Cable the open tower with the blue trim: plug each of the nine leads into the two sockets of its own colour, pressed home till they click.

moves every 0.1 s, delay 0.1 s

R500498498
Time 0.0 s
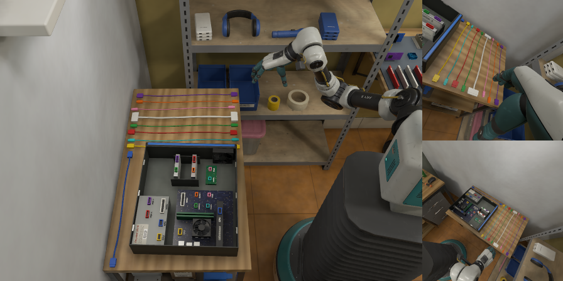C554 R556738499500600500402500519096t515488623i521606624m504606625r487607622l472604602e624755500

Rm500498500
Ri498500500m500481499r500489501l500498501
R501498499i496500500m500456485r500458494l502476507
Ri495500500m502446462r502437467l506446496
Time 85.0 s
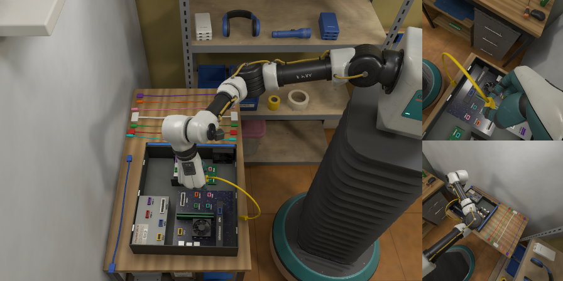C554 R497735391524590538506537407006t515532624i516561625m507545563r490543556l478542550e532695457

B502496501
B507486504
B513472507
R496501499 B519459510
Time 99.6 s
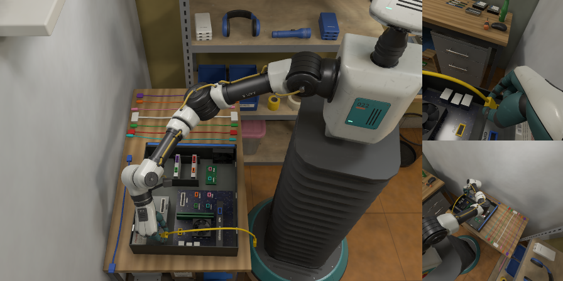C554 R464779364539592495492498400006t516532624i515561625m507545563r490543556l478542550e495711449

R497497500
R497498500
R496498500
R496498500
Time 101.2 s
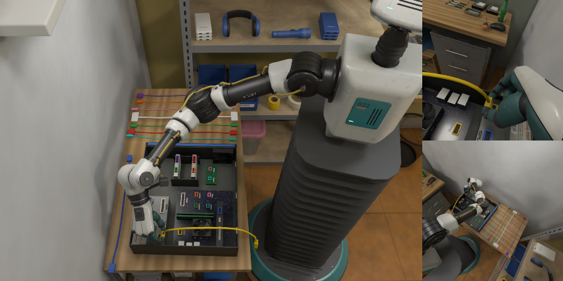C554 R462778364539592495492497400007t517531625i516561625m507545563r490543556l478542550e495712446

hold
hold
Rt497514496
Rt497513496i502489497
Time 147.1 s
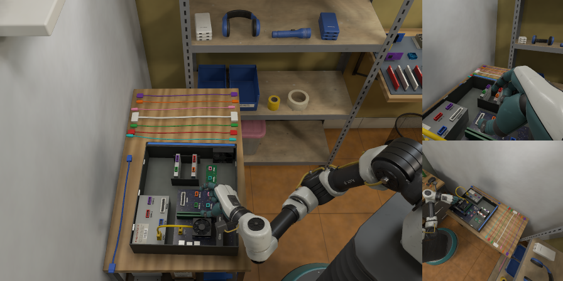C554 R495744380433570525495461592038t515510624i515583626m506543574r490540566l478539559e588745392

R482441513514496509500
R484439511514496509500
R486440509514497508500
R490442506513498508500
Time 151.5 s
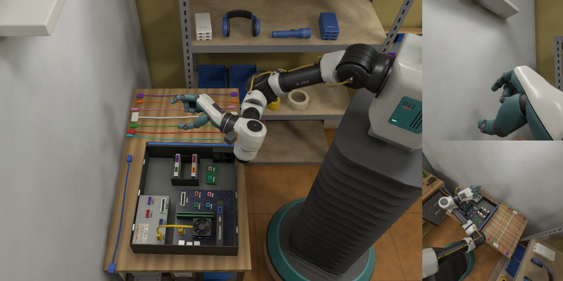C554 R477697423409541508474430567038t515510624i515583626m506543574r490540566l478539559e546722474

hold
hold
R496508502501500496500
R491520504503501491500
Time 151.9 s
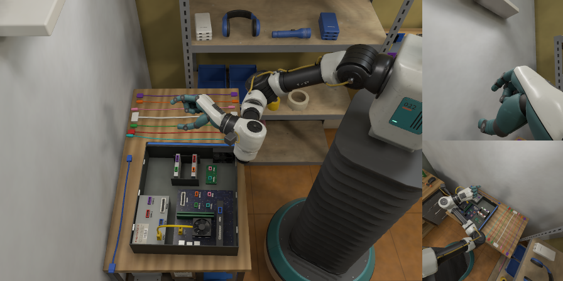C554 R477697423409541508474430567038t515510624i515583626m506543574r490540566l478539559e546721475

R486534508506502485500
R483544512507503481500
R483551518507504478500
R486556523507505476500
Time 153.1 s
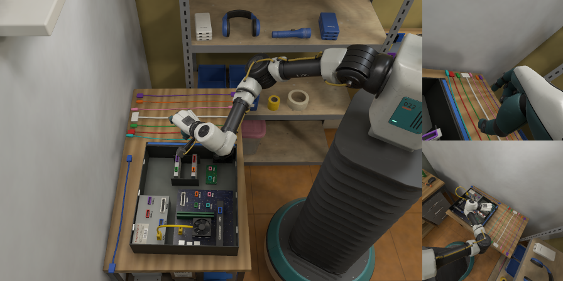C554 R472760459483590540437459566038t515510624i515583626m506543574r490540566l478539559e546713486

R524535550502515477500
R529532551502516477500
R533526552502518477500
R537522551501520478500
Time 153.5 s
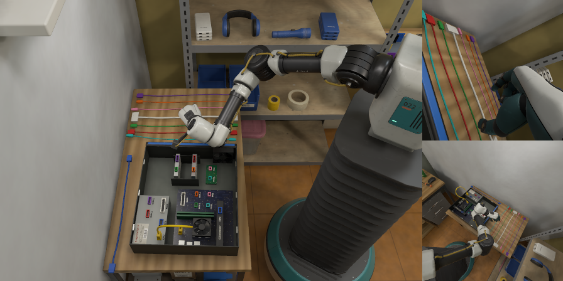C554 R483775481522588542442477578038t515510624i515583626m506543574r490540566l478539559e545707490

R540516550500522479500
R544511548499524480500
R545505543498526481500
R544500537497526483500
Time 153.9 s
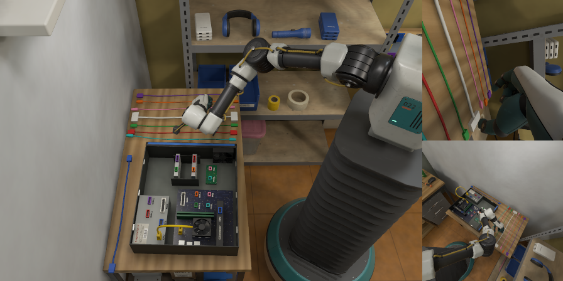C554 R501782501558576529465491593038t515510624i515583626m506543574r490540566l478539559e544701493

R540501530497525487500
R534505522497521490500
R525511511498513494500
R515513502
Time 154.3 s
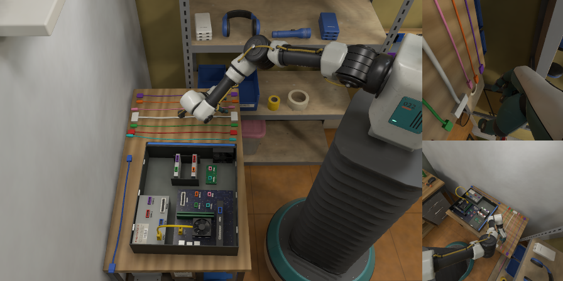C554 R516784512576565503496499600038t515510624i515583626m506543574r490540566l478539559e544699494

R508508498
R504501497500500500500
R501497498
hold
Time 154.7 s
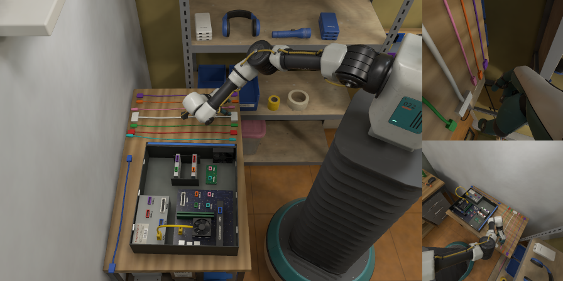C554 R518787512577564502498499600038t515510624i515583626m506543574r490540566l478539559e547705494

hold
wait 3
R502495498
hold
hold
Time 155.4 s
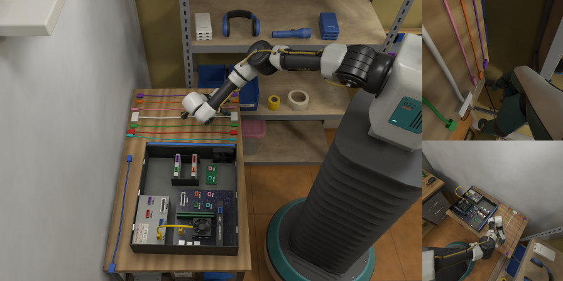C554 R518787512576564502498499600038t515510624i515583626m506543574r490540566l478539559e547705494

hold
R497501501500500501500t500510500i500490500
R494505503500500502500t500512500i500489500
R494510502t500511500i500488500
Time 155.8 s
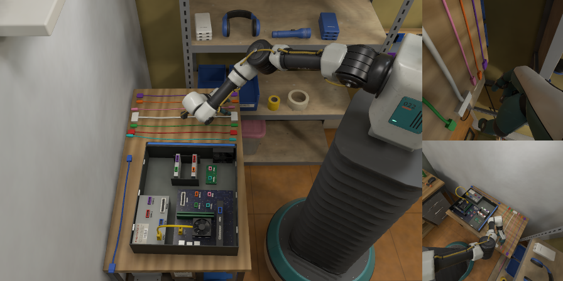C554 R518787512576565502498499600034t515513624i515580626m506543574r490540566l478539559e547705494

R496513500t500510500i500487500
R501516497501500499500t500509500i500488500
R505517495t500510500i500493500
R508516496501500499500t501504499i501493498
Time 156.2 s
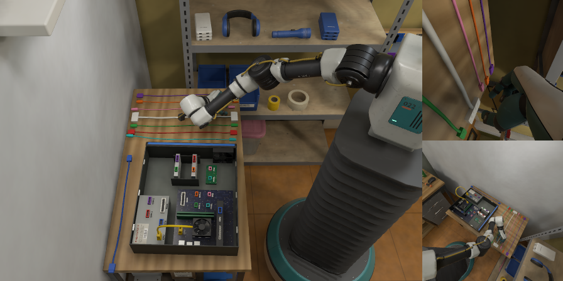C554 R515793513576565501499499600012t515527624i515564626m507543574r490540566l478539559e549717486

R508514498t502516495i503482493m500500497r500500498l500500498
R508510498t500503499i500495499m500500499r500500499l501500500
R507507497500499500500t501512496i502490496m500500498r500500498l501500499
Rt502519492i504482491m500500497r500500497l500500498
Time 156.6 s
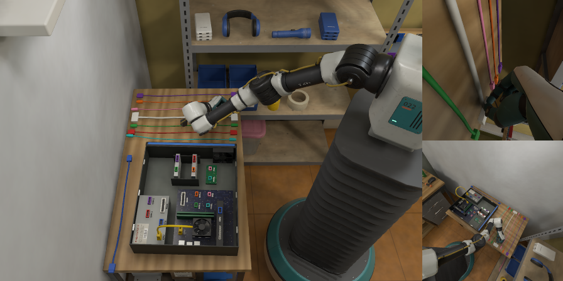C554 R517800512577564502499499600000t516538622i517551622m507543573r490540565l479539558e550725477

R505500498t500496501i499503501m500500501r500500501l500500501
Rt501501501i500498500m500500499r500500499l500500499
Rt501502500i500497499m500500497r500500497l501501498
R505500499t501499501i500499500m500500497r500500497
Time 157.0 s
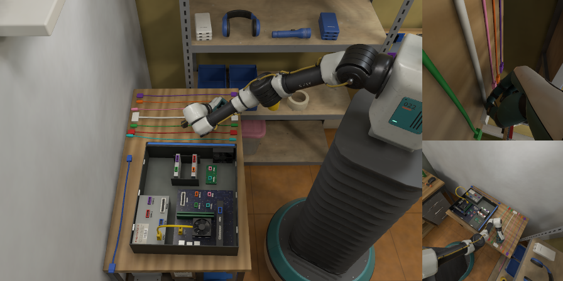C554 R518801512577564502498499600000t514540621i517551623m507543572r490540565l479539558e551725476

R506501499t501498502i500501501m500500497r500500497l500500498
R508502499t501497502i500502501m500500498l500500498
Rt501489503i499509502m500500499r500501500l501500500
Rt502475503i498524502m500500502r500500502l501499502
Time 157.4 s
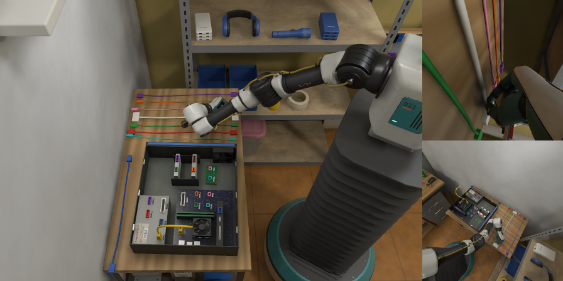C554 R518801512576564503498499600000t513541622i517553624m507543568r490540561l478540555e551725476

Rt502466503i498533501m500501504l500499504
Rt504466501i499526499m500501504r500500502l500499504
Rt506470499m499500504r500500502l500500502
Rt509477498r500500502l500500502
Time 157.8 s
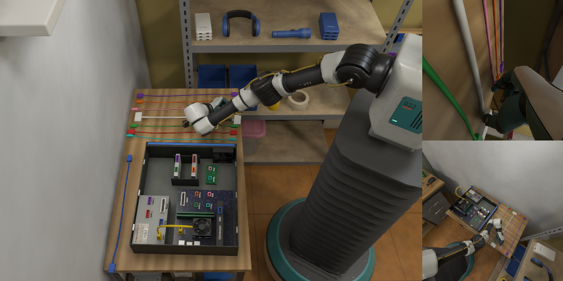C554 R519801513577564502498499600032t509517624i515585626m507544571r490540563l479539558e551725477

Rt510482498r500500502
Rt511487499m500500501r500500502
R503500494t512491499
R503500492t513494500
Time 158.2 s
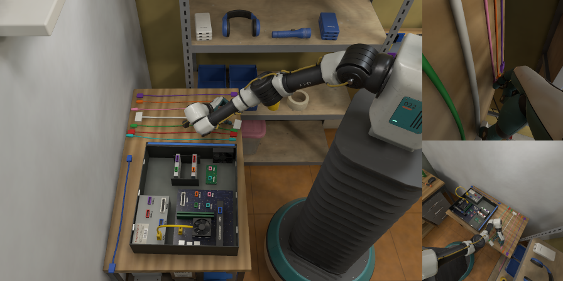C554 R519802513577564502498499600052t510499623i515589625m506544574r490540565l478539560e551725477

R507500493t514496500
R512500497t510502501i500495500
R516501500t505505501
R517502501t503507501
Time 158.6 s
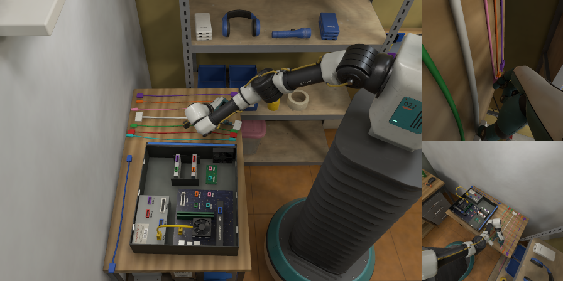C554 R520801511577564502498500600051t513500623i515588625m506544574r490540566l478539560e552724481

R513501501t503507501
Rt504503501i500498500
R506500500t505509501i501492500m500500499r500500499l500500499
R505501499t505506501i500501500m501500500r499500500
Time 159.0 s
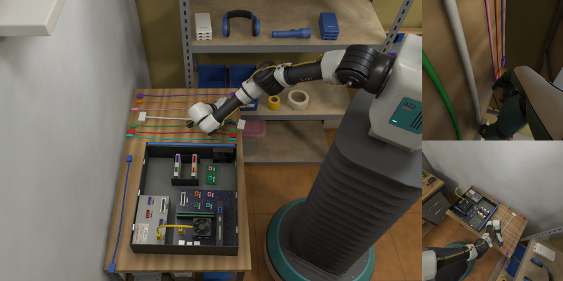C554 R523802512577564501498500600045t510503623i515584625m506544574r490540566l478539560e554721486

Rt506509501i501494500m500500499r500500499
Rt508506501i500505500m500500501r500500501l501500500
R504500500t509506501
Rt510507501
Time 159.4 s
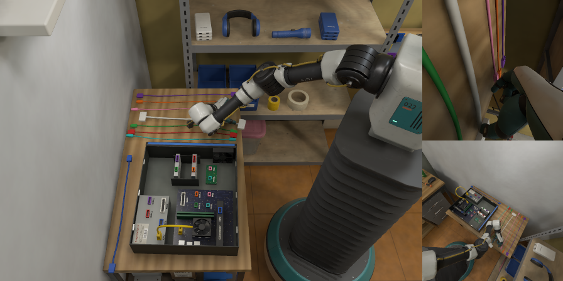C554 R523802512577564501498500600041t509505623i515580625m506544574r490540566l478539559e554722486

Rt511508501
R504499500t512509501
R504498500t513509501
Rt514510501
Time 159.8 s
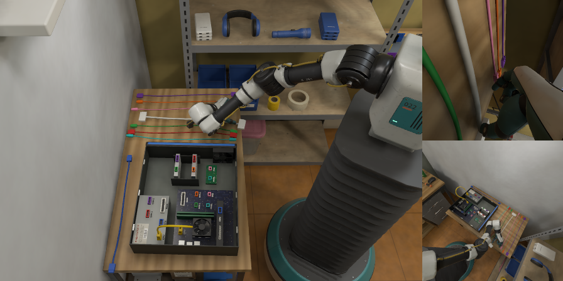C554 R524802512577564501498500600044t509506624i515585625m506544575r490540566l479539559e554722486

R503498501t509504501i500494500
Rt505502501
R503498500t504501500i500494500
Rt504500500i500495500
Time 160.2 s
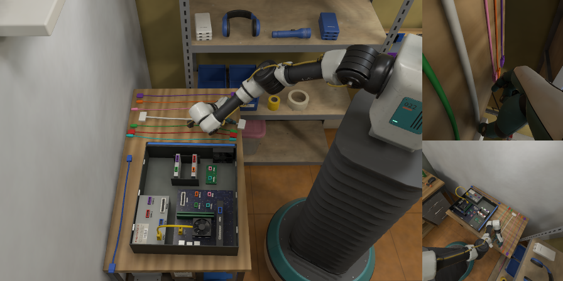C554 R524801512577564502498500600042t511504624i515580625m506544575r490540566l479539559e554721487

R503497499i500495500
Ri500496500
Ri500496500
R502498499i499496500
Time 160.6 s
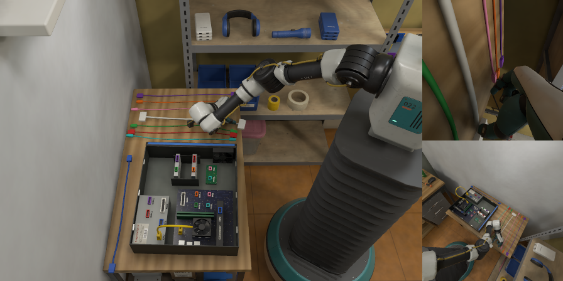C554 R524801512577564502498499600041t512503624i515574625m506544575r490540566l479539559e554720488

Ri500496500
Ri500496500
Ri500496500
R502497498i500496500
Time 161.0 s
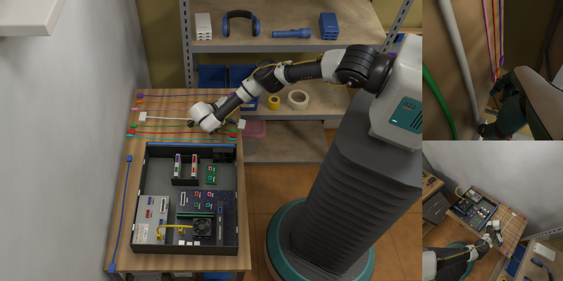C554 R524801512577564502498499600039t512503624i515570625m506544575r490540566l479539559e554720488

Ri500496500
Ri500496500
R502498499i500496500
Ri500496500
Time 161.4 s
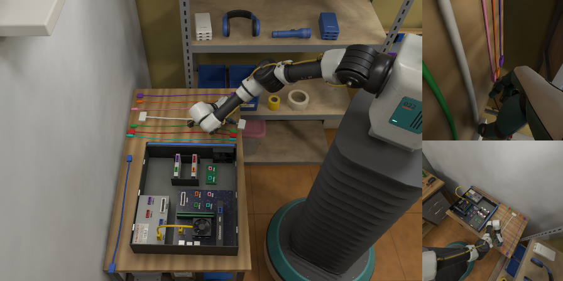C554 R524801512577564502498499600036t512503624i515565625m506544575r490540566l479539559e554720488

Ri500495500
Ri500495500
R502497499i501495500
Ri501495500
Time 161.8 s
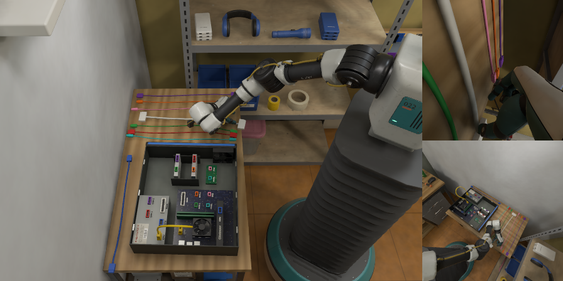C554 R524801512577564502498499600033t512503624i516560625m506544575r490540566l479539559e554720488

Ri501495500
Ri500495500
Ri500495500
Ri500495499
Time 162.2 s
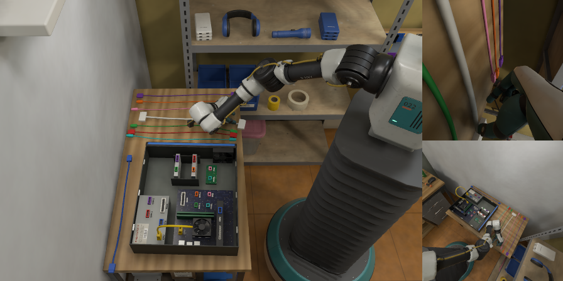C554 R524801512577564502498499600030t513503624i516554626m506544575r490540566l479539559e554720489

Ri501494498
Rt502511500i501494498m500500499r500500499
Rt502509501i500499500
Rt502510501
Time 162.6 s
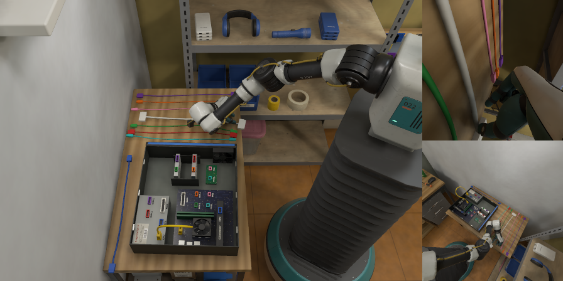C554 R524800512577564502498499600024t513505624i518544623m506544575r490540566l479539559e554720489

Rt502509500
Rt503510500
Rt503510500i500501500
Rt502510500
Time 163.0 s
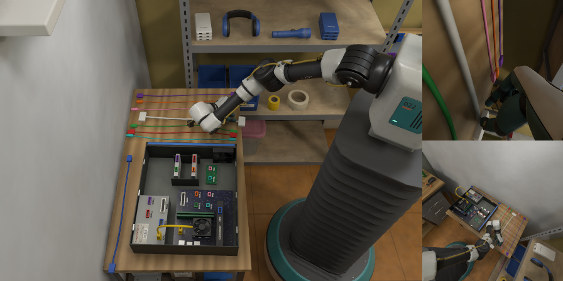C554 R524800512577564502498499600014t513516624i517546624m506544574r490540566l479539559e554720489

Rt502509500
Rt502509500
Rt502509500
Rt502509500
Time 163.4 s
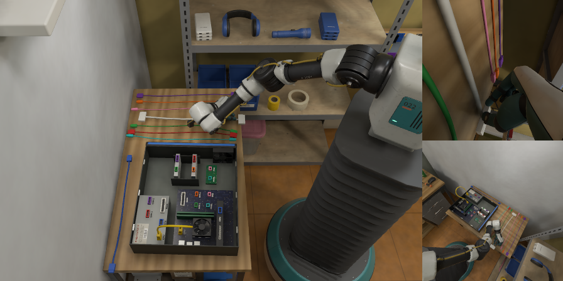C554 R524800512577564502498499600006t513525625i517547624m506544574r490540566l479539559e554720489

Rt502508500
Rt502508500i499504502
Rt502508500i499505502
Rt502508499
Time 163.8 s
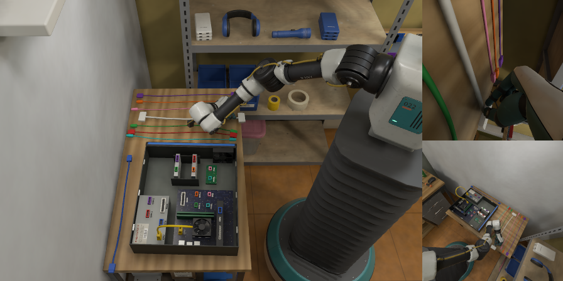C554 R524800512577564502498499600000t513533625i517548624m506544574r490540566l479539559e554720489

Rt502508499
Rt502508500
hold
Rt502507500
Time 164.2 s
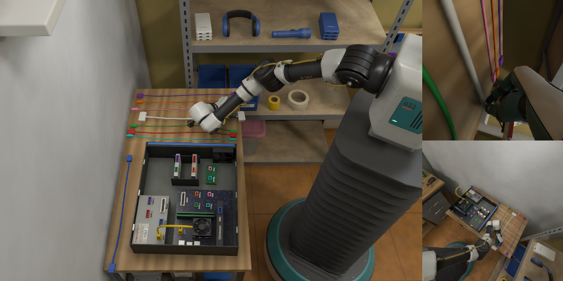C554 R524800512577564502498499600000t513540625i516553626m506544574r490540566l479539559e554720489

Rt503508497i501491497
Rt504519493i504480492m500500497r500501498l500500498
Rt505527489i505472487r500500497l500500497
Rt506527488i506473486m500500497r500500497
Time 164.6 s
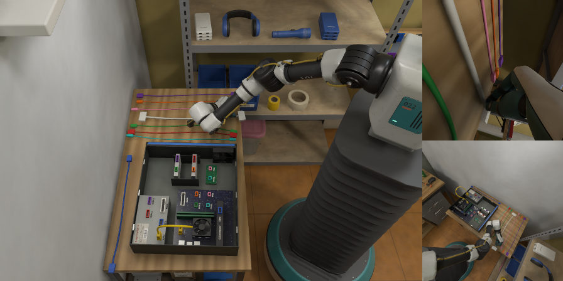C554 R524800512577564502498499600000t512543625i517551626m506544573r490540565l479539559e554720489

Ri505474487m500500497r500500497l501501497
Rt508526489m500500497r500500497
Rm500500497r500500497l501501498
R501497498m500500497r500500497l500500498
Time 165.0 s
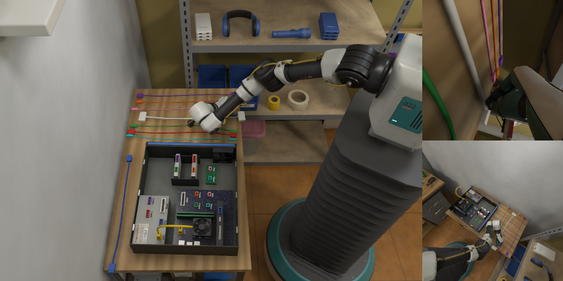C554 R524801512577564502498499600000t508547623i518546624m506544569r490540561l479540555e554720489

Rm500500497l500500498
Rm500500497r500501498l500500498
Rm500500497r500501498l500501498
Rm500500497
Ri503483490m500500497r499501499
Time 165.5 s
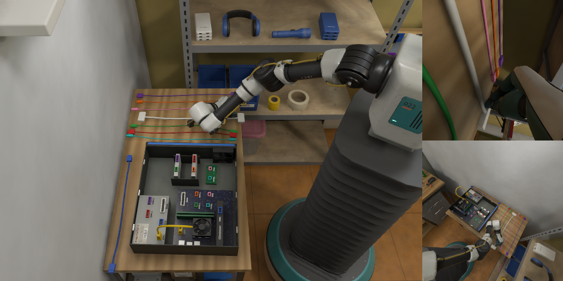C554 R524801512577564502498499600000t508549623i518542622m506546567r490541558l479541552e554720489

Rl500501500
Rr499502499
Rt509519492i503486492
hold
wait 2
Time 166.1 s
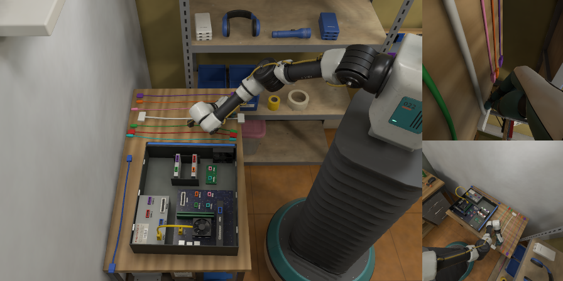C554 R524800512577564502498499600000t508551622i519540621m506547565r490543556l478542551e554719489

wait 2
Rt507492502i498511504m500497501r500499503l501499503
Rt507492503i499511503m500497504r500498506l501498505
Rt506493503m500498506r500498507l501498506
Rt506499502i500505502m500500502r500500502l500500502
R501493499t506492503i499511504m500500502r500500502l500500501
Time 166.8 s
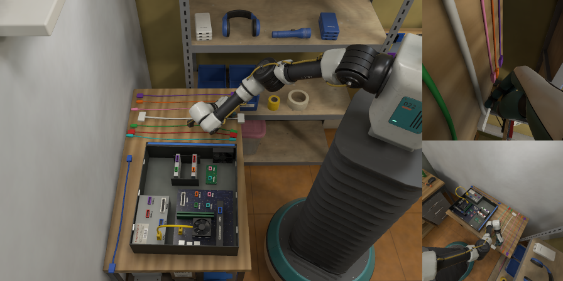C554 R524800512577564502498499600000t507548623i519543621m506544570r490541563l479540557e554719489

R501489499t505475504i498527506m500499503r500500502l500500501
R501489499t504464503i499536504m500499504l501499503
R502494498t505469501i499536501m500500504r500500502
R506497496t502480498l500500501
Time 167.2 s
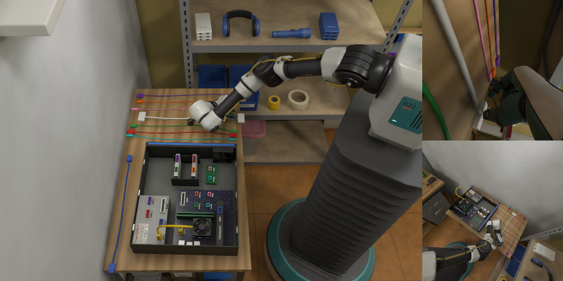C554 R524798512577564502498499600021t512521626i517572627m506543573r490541565l479539559e553716491

R512498493500500501500i499509499r500500501l500500501
R516498492500500502500
R517499492t501498500
R511501494500500501500i499500500
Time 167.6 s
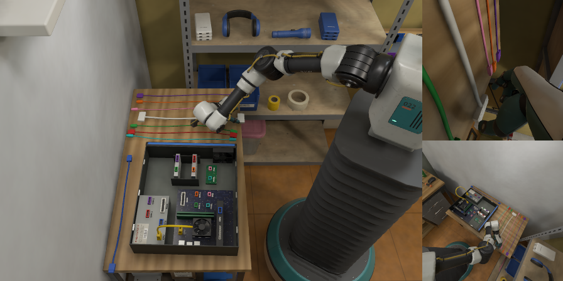C554 R529798510576566502498499600042t513508624i517586625m506544575r490541566l479539560e554712495

R505505497t501500500
R502506498i499500500
R502505498
hold
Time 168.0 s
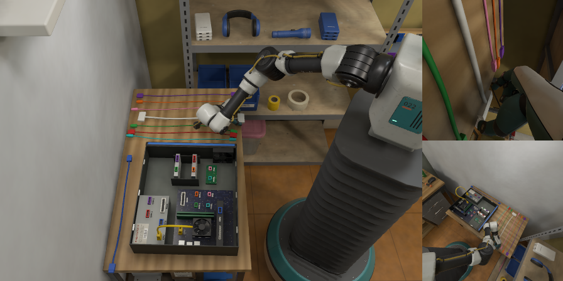C554 R530801509575566502498499600042t515507625i515586625m506544575r490541566l479539560e555713496

R501499499
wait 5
R500498499
Rt501500500
hold
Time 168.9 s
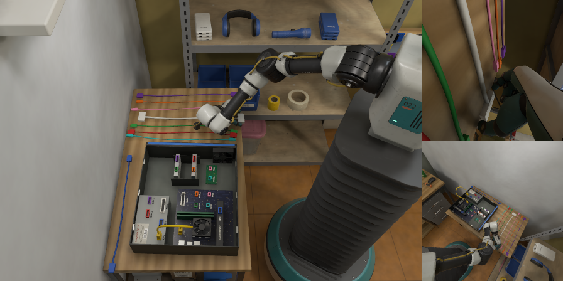C554 R530802509575566502498499600042t514507625i515586625m506544575r490541566l479539560e556715495

R501498499t502501500
hold
Rt501501500i500498500
R502499499t501508500i500491500m500500498r500500499l500500499
R503500499t502517499i501482499m500500497r500500497l501500497
Rt503526496i502475496m500500497
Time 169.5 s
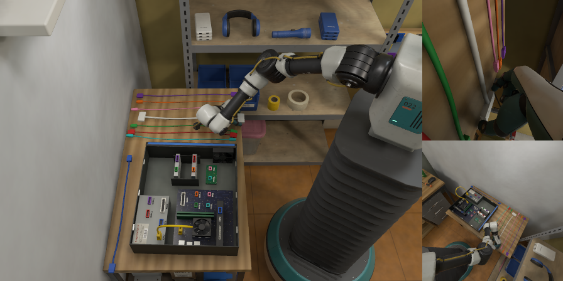C554 R530802509575566502498499600037t513511624i515581625m506544573r490541565l478539559e556715495

Rt503519497i502482497m500500497r500500497l501501497
Rt502510499i501490499m500500497r500500497l501500497
Rt501500500i500499500m500500497l500500498
Rt502499500i501500500m501500497r500500497l500500498
